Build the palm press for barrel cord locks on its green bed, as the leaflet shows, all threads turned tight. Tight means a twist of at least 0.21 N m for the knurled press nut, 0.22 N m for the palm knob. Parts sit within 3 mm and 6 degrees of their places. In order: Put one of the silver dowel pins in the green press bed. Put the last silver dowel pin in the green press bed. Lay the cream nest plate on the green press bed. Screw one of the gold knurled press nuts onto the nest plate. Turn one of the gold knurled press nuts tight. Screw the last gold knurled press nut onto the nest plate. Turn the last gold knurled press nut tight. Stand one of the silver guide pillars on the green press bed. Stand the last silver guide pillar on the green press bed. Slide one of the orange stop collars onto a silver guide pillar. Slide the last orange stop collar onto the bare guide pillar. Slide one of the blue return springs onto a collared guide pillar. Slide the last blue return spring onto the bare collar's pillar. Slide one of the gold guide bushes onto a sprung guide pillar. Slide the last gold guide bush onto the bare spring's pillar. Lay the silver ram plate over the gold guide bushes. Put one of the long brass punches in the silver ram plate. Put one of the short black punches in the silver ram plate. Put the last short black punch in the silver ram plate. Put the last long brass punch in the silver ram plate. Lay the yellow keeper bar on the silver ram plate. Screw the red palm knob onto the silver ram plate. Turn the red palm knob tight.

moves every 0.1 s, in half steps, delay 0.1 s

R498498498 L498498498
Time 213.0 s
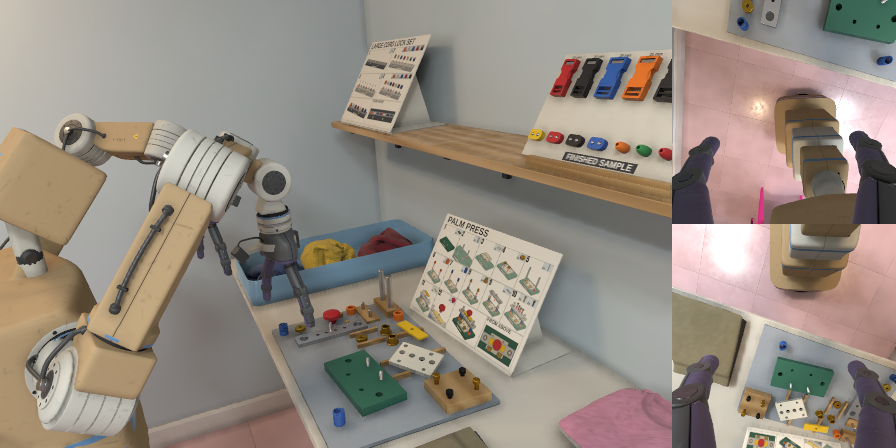C518 R469606465500600500440500580126t500426646i500574647e457532409 L423603525500600500560500420126t500575646i500426647e365530528

B501502500
B505507501
B510513502
B516520503
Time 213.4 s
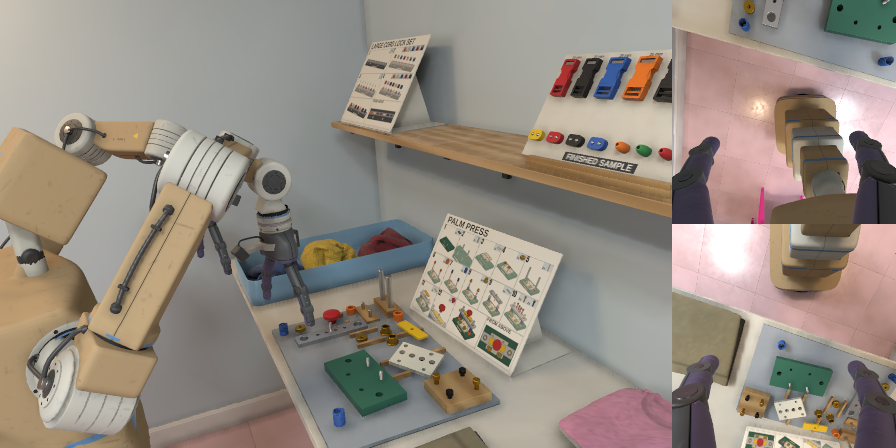C518 R469606467500600500440500580126t500426646i500574647e457532411 L422603526500600500560500420126t500575646i500426647e365530529

B521527504
B526533505
B530539505
B533544506
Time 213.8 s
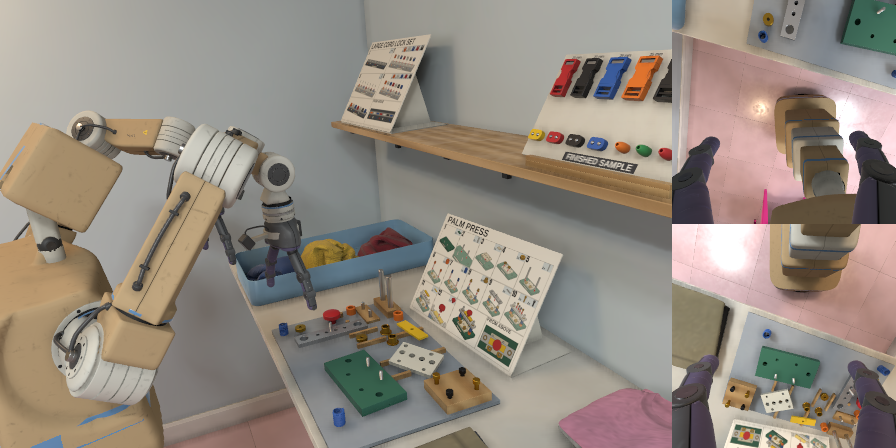C518 R469606484500600500439500579126t500426646i500574647e457532426 L422603543500600500561500420126t500575646i500426647e364530543

B537549507
B540553507
B542556508
B543557508
